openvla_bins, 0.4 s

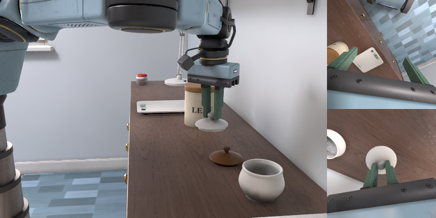R 117 10 749, 3 95 30, -78 -17 60, 19. L -201 -286 1040, 0 96 27, -77 -17 61, 110. Camera 1147, 0 -96 -27

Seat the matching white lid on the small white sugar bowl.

167 143 62 133 128 126 0 128 128 128 128 128 128 255
